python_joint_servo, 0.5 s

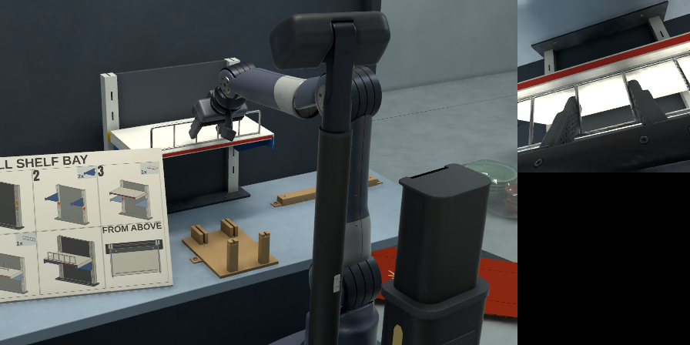R joints -1 9 86 -7 43 10, 570 -6 265, 68 -7 -73, 9 100 0, 59. Torso joints 321. Camera -984 972 923, 75 -54 -38, -58 -81 2
arm.servo_j([-0.022, 0.149, 1.494, -0.118, 0.747, 0.167])
arm.gripper.move(0.059)
torso.move(0.321)

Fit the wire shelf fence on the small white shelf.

arm.servo_j([-0.022, 0.151, 1.498, -0.120, 0.742, 0.169])
arm.gripper.move(0.074)
